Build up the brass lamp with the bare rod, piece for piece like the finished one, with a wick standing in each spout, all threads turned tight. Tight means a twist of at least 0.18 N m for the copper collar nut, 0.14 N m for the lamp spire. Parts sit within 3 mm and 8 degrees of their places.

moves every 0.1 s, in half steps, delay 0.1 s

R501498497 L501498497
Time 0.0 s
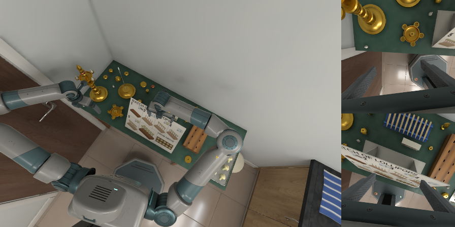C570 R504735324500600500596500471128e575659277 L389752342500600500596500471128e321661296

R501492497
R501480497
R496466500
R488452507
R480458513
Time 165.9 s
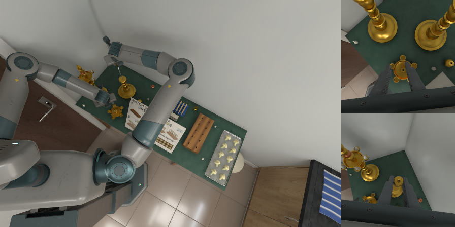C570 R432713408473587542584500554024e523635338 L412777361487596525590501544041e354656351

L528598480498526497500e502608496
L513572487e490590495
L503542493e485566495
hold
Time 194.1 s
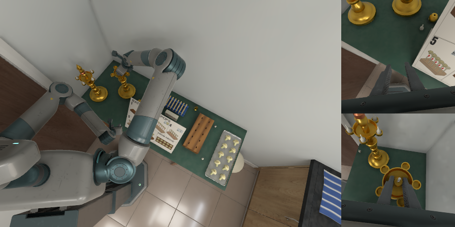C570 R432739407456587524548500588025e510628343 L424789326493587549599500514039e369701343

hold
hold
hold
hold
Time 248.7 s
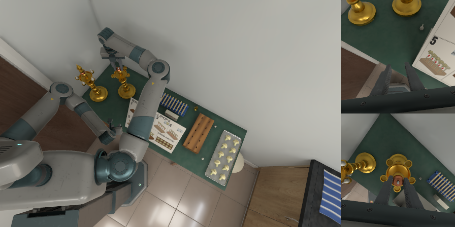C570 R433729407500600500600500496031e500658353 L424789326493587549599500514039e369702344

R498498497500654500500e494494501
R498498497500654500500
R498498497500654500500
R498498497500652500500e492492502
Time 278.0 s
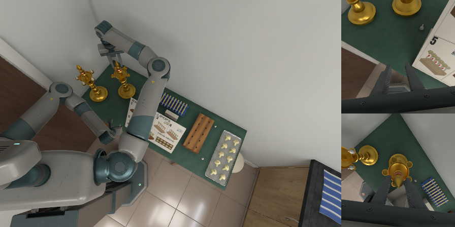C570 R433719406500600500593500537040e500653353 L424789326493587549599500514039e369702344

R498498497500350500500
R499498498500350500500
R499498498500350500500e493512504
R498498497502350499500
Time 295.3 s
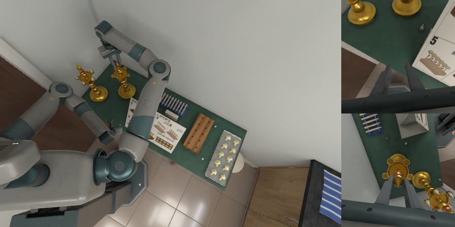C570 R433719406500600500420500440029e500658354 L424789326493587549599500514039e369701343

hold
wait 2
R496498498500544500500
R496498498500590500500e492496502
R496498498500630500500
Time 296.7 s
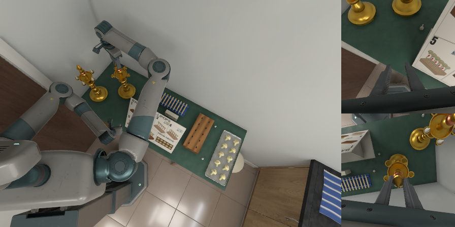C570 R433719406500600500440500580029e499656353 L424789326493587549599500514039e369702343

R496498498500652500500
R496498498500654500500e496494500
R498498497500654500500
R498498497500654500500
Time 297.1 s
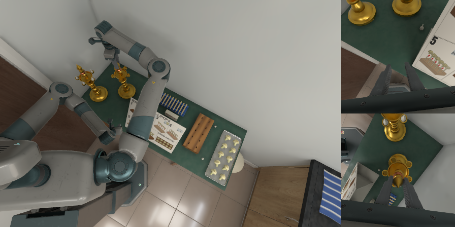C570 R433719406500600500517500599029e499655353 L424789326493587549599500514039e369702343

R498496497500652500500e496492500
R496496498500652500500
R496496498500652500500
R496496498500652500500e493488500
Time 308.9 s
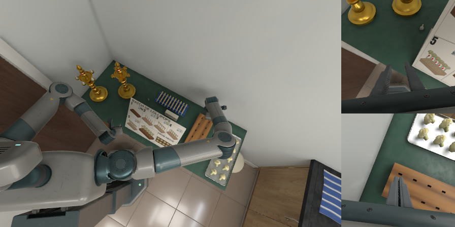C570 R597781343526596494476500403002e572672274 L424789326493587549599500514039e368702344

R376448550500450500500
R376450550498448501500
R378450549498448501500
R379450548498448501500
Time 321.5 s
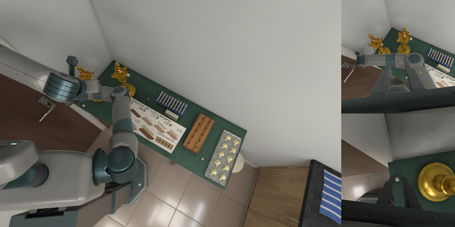C570 R351791370482597519573500568026e446711346 L427666337493587549599500514039e352599328

R501538497 L501500497
R501548497
R502548499
R502540499
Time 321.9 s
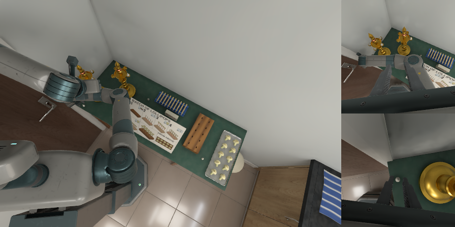C570 R351797370482597519573500568026e445714345 L427666337493587549599500514039e352599328

R502528499
R502518499 L501498497
R501510497
R501506497
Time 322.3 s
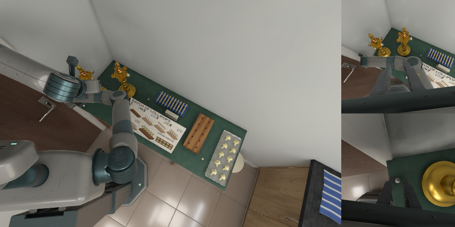C570 R351802370482597519573500568026e445717343 L427666337493587549599500514039e352599328

hold
hold
hold
R501498497500500500474
hold
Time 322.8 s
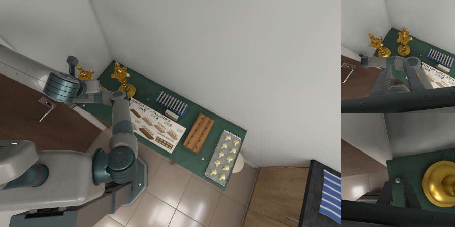C570 R351803370482597519573500568026e444717343 L427666337493587549599500514039e352599328

hold
hold
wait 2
R500490500
R500480500
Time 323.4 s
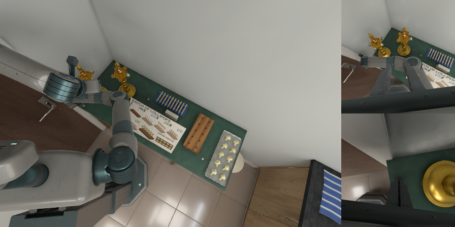C570 R351803370482597519573500568002e444717343 L427666337493587549599500514039e352599328

R500458500
R501440497e507468519
R501416497500504500500e509456525
R502400499500506500500e508448528
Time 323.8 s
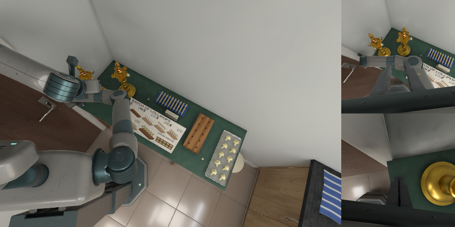C570 R351798370482597519573500568002e445715344 L427666337493587549599500514039e352599328

R501386497500510500500e505444527
R501378497499510498500e504440526
R501372497499512498500e501436525
R502366499499514498500e499432524
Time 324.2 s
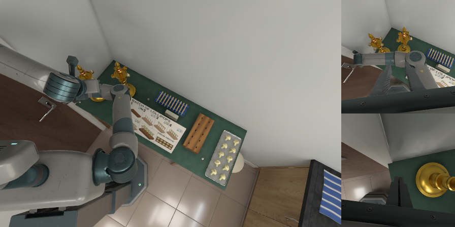C570 R351782370483596520576500565002e447707349 L427666337493587549599500514039e352599328

R502360499500514500500e494426525
R502352499500516500500
R507346500500516500500
R514344503500518500500
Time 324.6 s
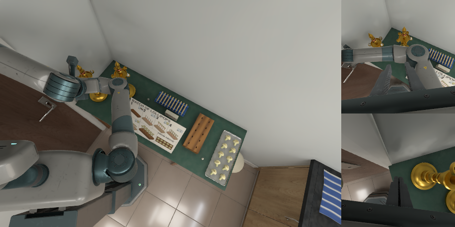C570 R351761370484596521581500559002e447696352 L427666337493587549599500514039e352599328

R529346508499518498500
R545354517499520498500e521414520
R571374527499518498500
R595398540500518500500
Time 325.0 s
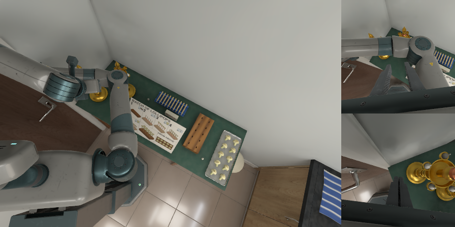C570 R355737372487597522586500551002e448683356 L427666337493587549599500514039e352599328

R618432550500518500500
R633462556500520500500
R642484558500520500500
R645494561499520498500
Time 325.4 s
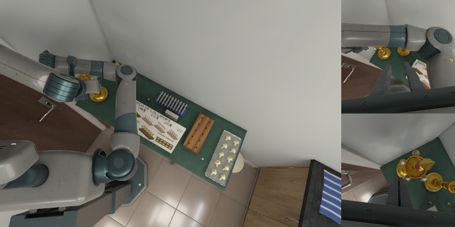C570 R371724379489596524591500542002e461676358 L427666337493587549599500514039e352599328

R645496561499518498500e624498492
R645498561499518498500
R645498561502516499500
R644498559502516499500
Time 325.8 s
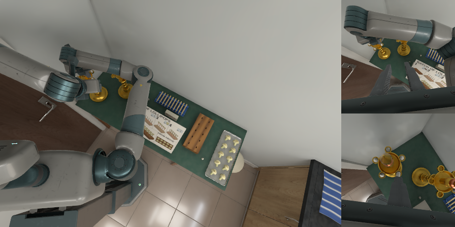C570 R393723389491597524594500533000e481676358 L427666337493587549599500514039e352599328

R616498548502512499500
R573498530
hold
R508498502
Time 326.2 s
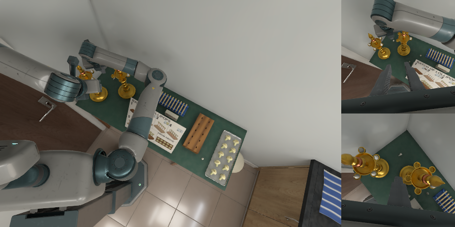C570 R413724397493596525597500526000e496676354 L428666337493587549599500514039e352599328

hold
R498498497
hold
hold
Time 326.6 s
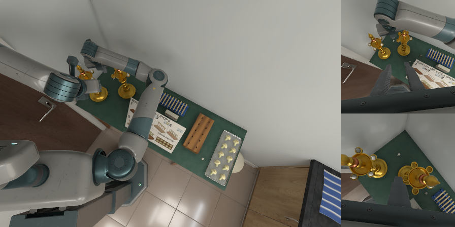C570 R414724398493596525597500526000e497676354 L427666337493587549599500514039e352599328

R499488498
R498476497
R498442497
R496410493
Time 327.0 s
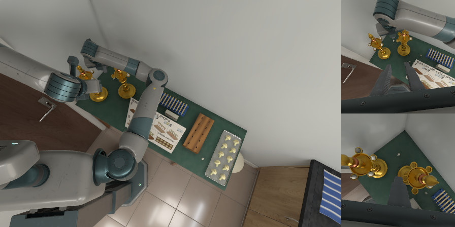C570 R414722398493596526597500526000e497676354 L428666337493587549599500514039e352599328

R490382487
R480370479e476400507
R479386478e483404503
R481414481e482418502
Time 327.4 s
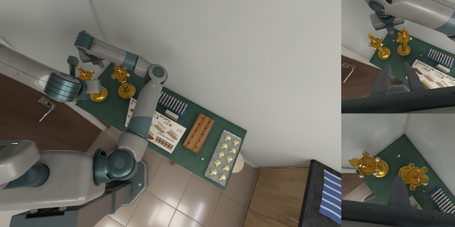C570 R413707397493596526597500526000e495667355 L427666337493587549599500514039e352599328

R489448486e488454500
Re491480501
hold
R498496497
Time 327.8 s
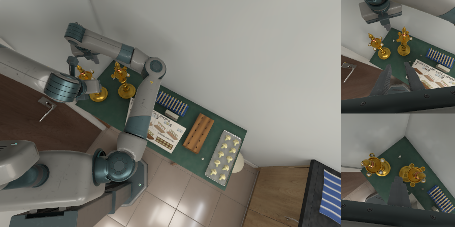C570 R411696395494596526597500526000e493656355 L427666337493587549599500514039e352599328

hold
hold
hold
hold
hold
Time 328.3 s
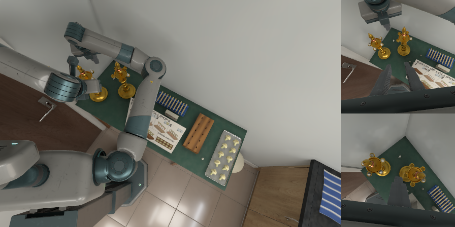C570 R411696395493596526597500526000e493656355 L427666337493587549599500514039e352599328

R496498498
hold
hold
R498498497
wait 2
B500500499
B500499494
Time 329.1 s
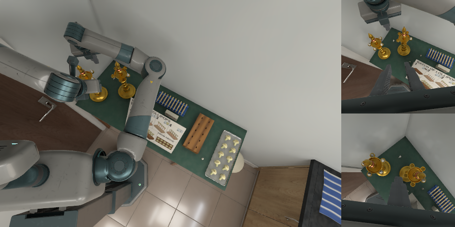C570 R411696395493596526597500526000e493656355 L427666337493587549599500514039e352599328

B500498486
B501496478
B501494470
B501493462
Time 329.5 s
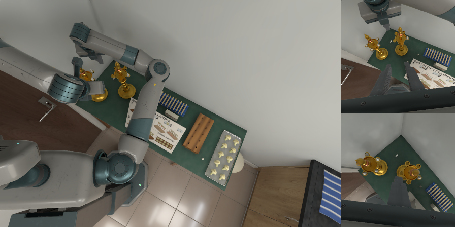C570 R419696394495596526598500521000e498656352 L433666337496587550600500509039e356599330

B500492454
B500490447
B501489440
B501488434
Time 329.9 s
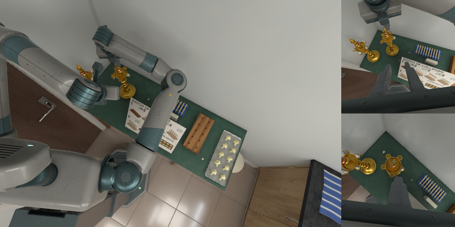C570 R446696392498596526600500507000e517656340 L451666333503587550600500495039e373599337

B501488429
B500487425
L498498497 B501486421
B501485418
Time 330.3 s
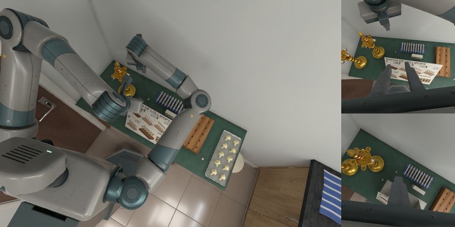C570 R484696381504597526599500486000e542656317 L477666322513587548597500474039e400599342

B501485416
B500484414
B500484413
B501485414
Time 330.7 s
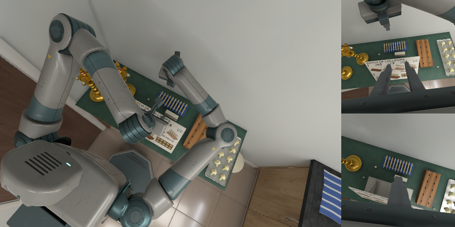C570 R525696358510596524593500462000e565656282 L504666303524587544587500451039e434598341

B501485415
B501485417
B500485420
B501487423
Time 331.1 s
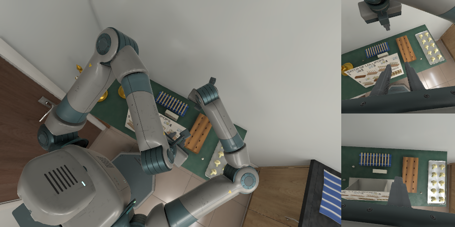C570 R559696326516596521581500441000e579656242 L525666277534587536573500432039e467598332

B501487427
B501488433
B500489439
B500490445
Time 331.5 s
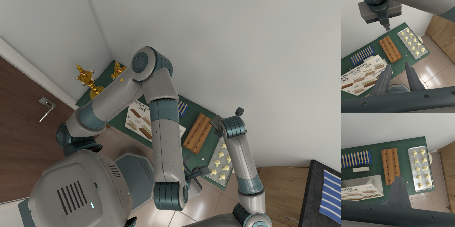C570 R581696293520596518567500426000e583656206 L538666253541587529557500418039e492598318

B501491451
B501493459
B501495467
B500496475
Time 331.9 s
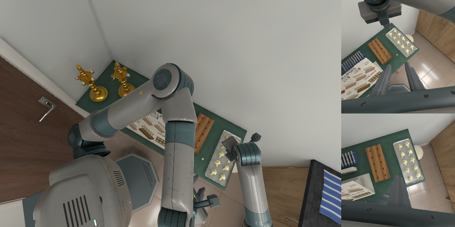C570 R591696270522596515556500417000e582656182 L543666235544587523546500411039e508598305

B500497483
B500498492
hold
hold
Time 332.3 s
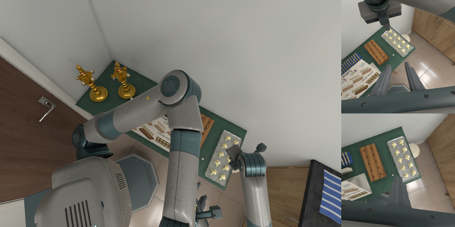C570 R594696262522596514553500415000e580656173 L544666230545587521542500409039e513599300

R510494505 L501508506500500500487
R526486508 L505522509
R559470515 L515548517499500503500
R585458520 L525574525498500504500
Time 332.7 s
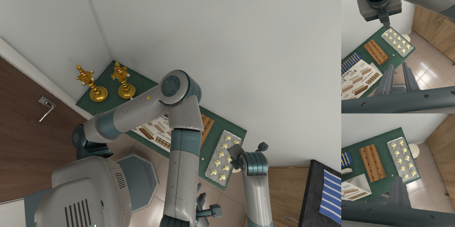C570 R596695263522597514553500415000e580656173 L545668231545587521542500409026e513599300

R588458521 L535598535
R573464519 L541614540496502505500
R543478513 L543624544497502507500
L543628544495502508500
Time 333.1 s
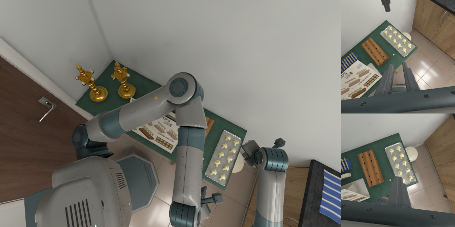C570 R609690266522597513553500415000e579652178 L551683236543588520542500409026e519608305

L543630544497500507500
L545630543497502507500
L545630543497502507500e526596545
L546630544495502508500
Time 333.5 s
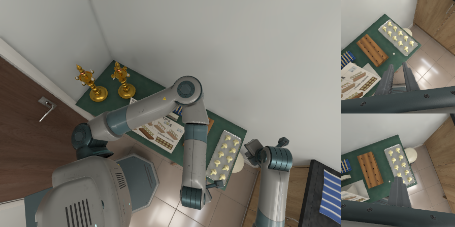C570 R611689267522597514553500415000e579651179 L558703243539590518541500409026e525623312

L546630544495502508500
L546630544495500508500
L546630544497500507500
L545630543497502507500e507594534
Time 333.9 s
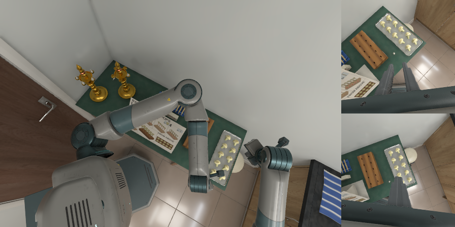C570 R611689267522596514553500415000e579651179 L566724249535592516541500409026e528638319

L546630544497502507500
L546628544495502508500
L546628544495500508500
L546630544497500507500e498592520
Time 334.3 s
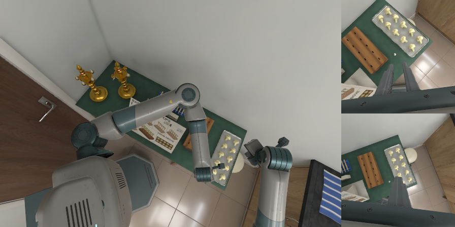C570 R611689267523596514553500415000e579651179 L573744256531594514540500408026e529652323

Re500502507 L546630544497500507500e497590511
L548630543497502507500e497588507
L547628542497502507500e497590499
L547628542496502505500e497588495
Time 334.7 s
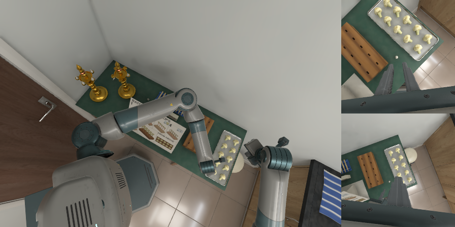C570 R611689267523596514553500415000e579651179 L581765263527596512540500408026e528666325

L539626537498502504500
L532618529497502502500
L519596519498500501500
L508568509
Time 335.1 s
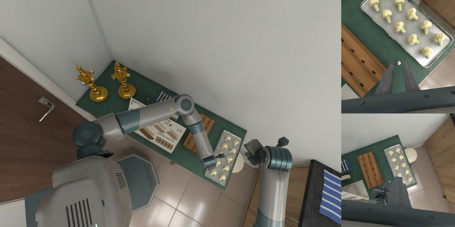C570 R611689267523596514553500415000e579651179 L587784269524597511539500408026e528680324

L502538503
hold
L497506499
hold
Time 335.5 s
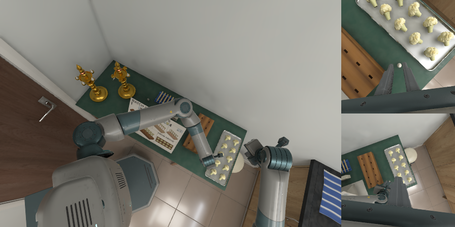C570 R611689267522596514553500415000e579651179 L588791270524597510539500408026e527686323

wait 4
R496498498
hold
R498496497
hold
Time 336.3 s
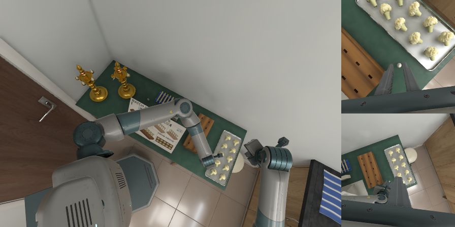C570 R611689267523596514553500415000e579651179 L588792269524597510539500408026e527686323

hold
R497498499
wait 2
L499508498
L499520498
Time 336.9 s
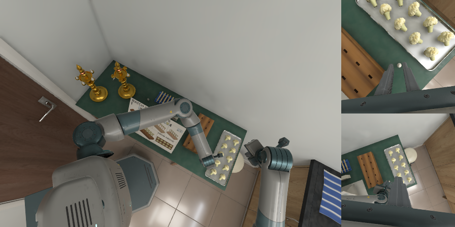C570 R611689266522596514553500415000e579651179 L588791270524597510539500408026e527686323

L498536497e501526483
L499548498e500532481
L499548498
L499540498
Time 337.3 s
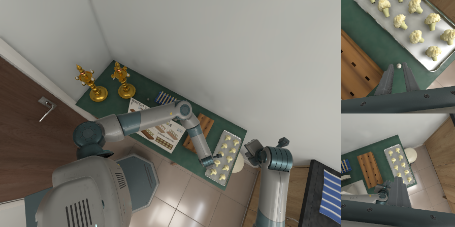C570 R611689266522596514553500415000e579651178 L588797269524597510540500408026e527689322

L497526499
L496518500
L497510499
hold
